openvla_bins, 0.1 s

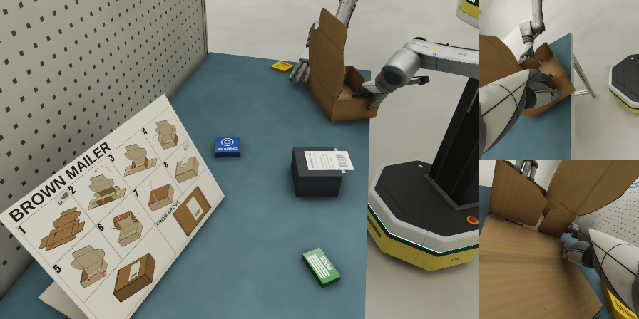R 267 -298 1488, -14 94 32, -41 24 -88, 45, tips 29 96 107, 36 151 107, 6 163 113, -24 154 108. L 419 -143 1190, 1 79 61, 19 60 -78, 5, tips 25 -84 119, 30 -105 132, 6 -106 141, -18 -105 134. Base. Camera 1540, 0 -77 -63

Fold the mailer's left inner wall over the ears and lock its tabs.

128 128 128 128 128 128 195 128 128 128 128 128 128 128 128 128 128 128 128 128 129 129 128 128 128 0 128 129 129 128 128 128 128 129 128 128 128 128 128 128 128
